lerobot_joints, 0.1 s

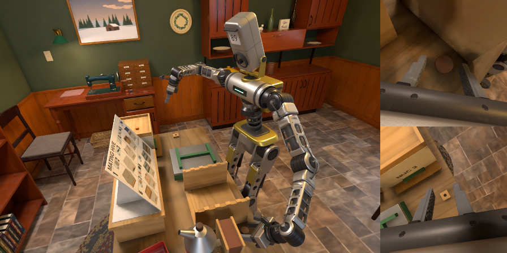R joints 63 88 -52 123 -106 90 64, 395 -410 274, 35 -20 -91, -50 -87 0, 34. L joints 15 51 0 49 -85 89 -106, 401 471 21, 25 -67 -70, -94 -35 0, 60. Torso joints 467. Base. Camera 787 842 826, -35 -79 -51, -90 43 -5
{"right_j1.pos": 63.4, "right_j2.pos": 87.7, "right_j3.pos": -51.8, "right_j4.pos": 123.4, "right_j5.pos": -106.0, "right_j6.pos": 89.7, "right_j7.pos": 63.8, "right_grip.pos": 31, "left_j1.pos": 14.9, "left_j2.pos": 51.0, "left_j3.pos": -0.1, "left_j4.pos": 49.2, "left_j5.pos": -84.9, "left_j6.pos": 89.2, "left_j7.pos": -105.6, "left_grip.pos": 55, "t1.pos": 467.4, "forward.pos": 0.0, "left.pos": 0.0, "turn_left.pos": 0.0}

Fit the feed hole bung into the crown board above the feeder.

{"right_j1.pos": 63.4, "right_j2.pos": 87.7, "right_j3.pos": -51.8, "right_j4.pos": 123.4, "right_j5.pos": -106.0, "right_j6.pos": 89.7, "right_j7.pos": 63.8, "right_grip.pos": 31, "left_j1.pos": 14.7, "left_j2.pos": 51.1, "left_j3.pos": -0.3, "left_j4.pos": 49.6, "left_j5.pos": -85.1, "left_j6.pos": 88.9, "left_j7.pos": -105.3, "left_grip.pos": 18, "t1.pos": 467.4, "forward.pos": 0.0, "left.pos": 0.0, "turn_left.pos": 0.0}
